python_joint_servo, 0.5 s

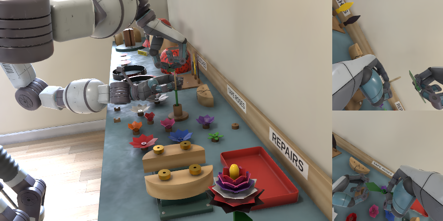R joints 95 36 -86 108 -132 81 -109, 710 -40 203, -8 -5 -100, 100 5 -8, 0, tips 24 44 133, 27 68 135, 9 54 88. L joints 21 13 -22 100 -50 -6 159, 727 23 125, 55 -82 12, -83 -56 3, 0, tips 25 -45 133, 28 -68 135, 9 -55 81. Torso joints 516. Base. Camera 692 -1054 503, -1 92 -40, 99 -3 -10
right.servo_j([1.663, 0.628, -1.496, 1.889, -2.299, 1.420, -1.910])
right.gripper.move(0.000)
right.move_thumb(0.024, 0.044, 0.133)
right.move_index(0.027, 0.068, 0.135)
right.move_middle(0.009, 0.054, 0.088)
left.servo_j([0.362, 0.234, -0.388, 1.740, -0.871, -0.096, 2.769])
left.gripper.move(0.000)
left.move_thumb(0.025, -0.045, 0.133)
left.move_index(0.028, -0.068, 0.135)
left.move_middle(0.009, -0.055, 0.081)
torso.move(0.516)
base.move(0.000, 0.000, 0.000)

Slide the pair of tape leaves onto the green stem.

right.servo_j([1.677, 0.499, -1.498, 1.782, -2.295, 1.504, -1.836])
right.move_thumb(0.024, 0.045, 0.132)
right.move_index(0.028, 0.068, 0.135)
right.move_middle(0.008, 0.054, 0.089)
left.servo_j([0.319, 0.271, -0.358, 1.788, -0.738, -0.082, 2.659])
left.gripper.move(0.011)
left.move_thumb(0.024, -0.036, 0.133)
left.move_index(0.026, -0.080, 0.135)
left.move_middle(0.009, -0.054, 0.092)
